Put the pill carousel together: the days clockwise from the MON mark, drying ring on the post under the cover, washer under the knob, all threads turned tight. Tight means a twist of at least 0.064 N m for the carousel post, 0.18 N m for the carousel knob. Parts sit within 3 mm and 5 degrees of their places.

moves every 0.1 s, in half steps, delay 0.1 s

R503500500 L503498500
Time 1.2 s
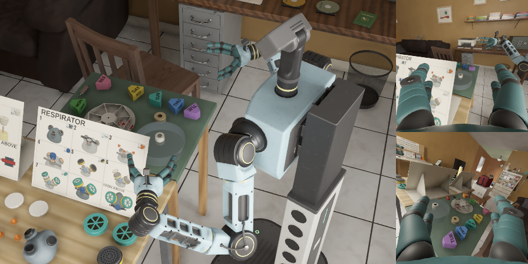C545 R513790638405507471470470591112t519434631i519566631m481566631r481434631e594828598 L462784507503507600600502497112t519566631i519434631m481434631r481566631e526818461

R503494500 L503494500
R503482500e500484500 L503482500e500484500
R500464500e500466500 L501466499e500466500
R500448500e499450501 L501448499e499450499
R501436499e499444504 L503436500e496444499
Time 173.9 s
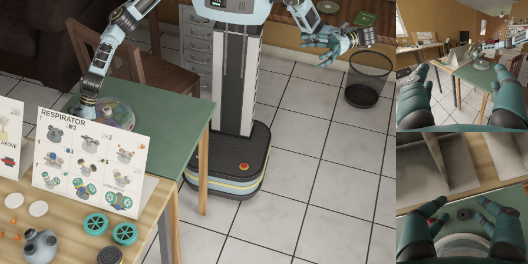C545 R383843593469585457419500559050t519467631i519533631m481534631r481467631e423777687 L599768623406507467467502594112t519566631i519434631m481434631r481566631e619801700

hold
R502500501
hold
hold
R499518502t500502500i500497500m500497500r500503500
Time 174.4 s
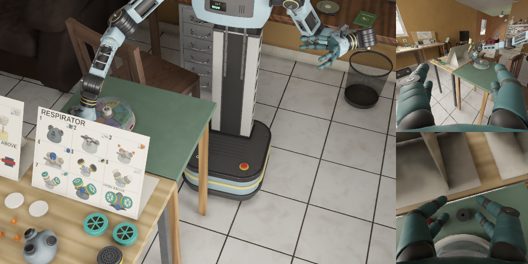C545 R383845593469585457419500559050t519467631i519533631m481534631r481467631e422780687 L599769623406507467467502594112t519566631i519434631m481434631r481566631e620804700

R498534503t500506499i500491499m500490498r500509499
R498540503t500503500i500496500m500496500r500504500
R498534503t500508499i500489498m500489498r500511498
R501522503t500499501i500503501m500503501r500497501
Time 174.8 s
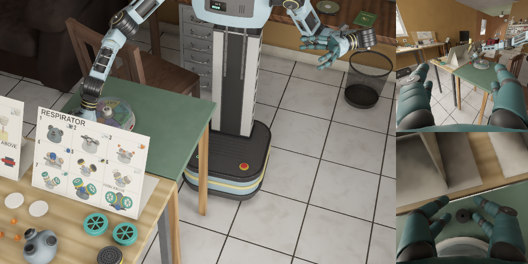C545 R383849593469585457419500559041t519471631i519528631m481528631r481472631e424781686 L599769623406507467467502594112t519566631i519434631m481434631r481566631e620804700

Rr500496501
Ri500506501m500506501r500494501
Rt500498500m500505500r500494500
Rr500494501
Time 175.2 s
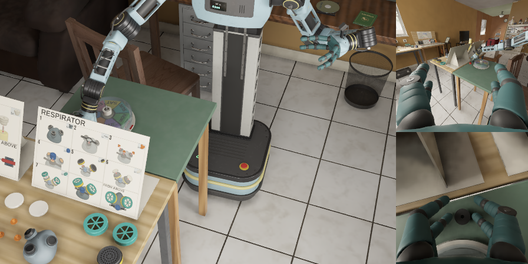C545 R383851593469585457419500559043t519470631i519529631m481528631r481473631e425782685 L599769624406507467467502594112t519566631i519434631m481434631r481566631e620804700

Rm500504501
Rt500512500i500488500m500489501r500510501
Rr500511501
Rt500513500i500487500m500487500r500512500
Rt500506499i500494499m500493499r500507499
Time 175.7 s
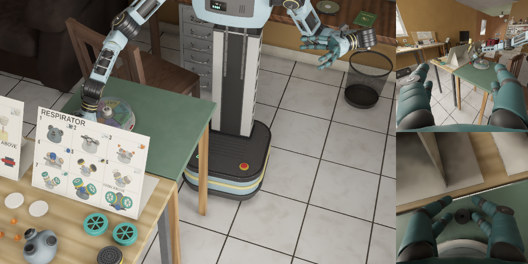C545 R383851593469585457419500559028t519478631i519522631m481525632r481476632e425782685 L599769624406507467467502594112t519566631i519434631m481434631r481566631e620804700

Rt500506500i500494500m500498499r500502499
Rt500502499i500496499m500493498r500507498
R499504502t500504498i500492497m500488496r500512496
R499500502t500504498i500493497m500487496r500513496
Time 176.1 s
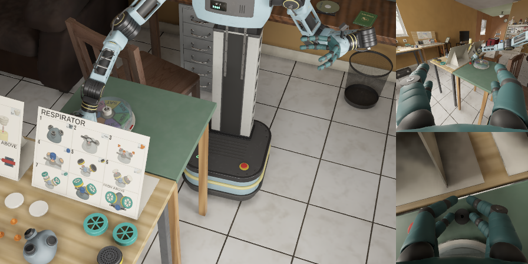C545 R383851593469585457419500559013t519486631i519515631m481522632r481478632e425782685 L599769623406507467467502594112t519566631i519434631m481434631r481566631e620804700

R499494502r500513496
R499488502
R499484502
Rr500509498
